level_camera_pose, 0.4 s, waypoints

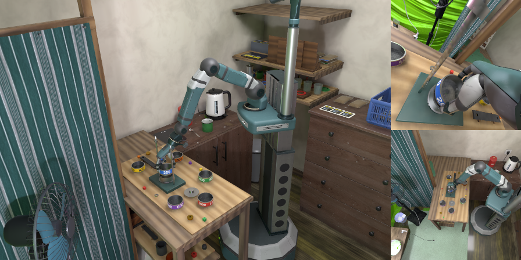R -213 1009 1497, 2 100 -7, -94 0 -34, 50, tips 15 2 125, 14 89 126, 6 45 63. Base. Camera 1116, -2 46 89, 100 5 0
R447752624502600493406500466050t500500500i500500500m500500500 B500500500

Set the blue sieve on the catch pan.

R446754624502600493406500466035t501531498i503472498
